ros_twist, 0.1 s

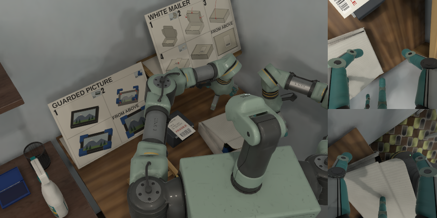R 479 -312 997, -14 -16 -98, -82 57 2, 142, tips 0 -82 146, 71 41 147, -81 48 141. L 602 -120 1059, 32 -4 -95, 82 51 26, 99, tips 0 58 147, 50 -29 147, -50 -29 147. Base. Camera -323 228 2056, 66 -9 -75, -14 -99 0

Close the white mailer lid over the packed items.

right_twist: {linear: {x: -0.001, y: 0.039, z: 0.026}, angular: {x: -0.05, y: 0.10, z: 0.08}}
right_gripper: {position: 0.142}
right_thumb: {thumb_x: 0.000, thumb_y: 0.000, thumb_z: 0.000}
right_index: {index_x: 0.000, index_y: 0.000, index_z: 0.000}
right_middle: {middle_x: 0.014, middle_y: -0.007, middle_z: -0.003}
left_twist: {linear: {x: 0.089, y: 0.044, z: -0.177}, angular: {x: -0.06, y: -0.01, z: -0.30}}
left_gripper: {position: 0.100}
left_thumb: {thumb_x: 0.000, thumb_y: 0.000, thumb_z: 0.000}
left_index: {index_x: 0.000, index_y: 0.000, index_z: 0.000}
left_middle: {middle_x: 0.000, middle_y: 0.000, middle_z: 0.000}
cmd_vel: {linear: {x: 0.000, y: 0.000}, angular: {z: 0.00}}
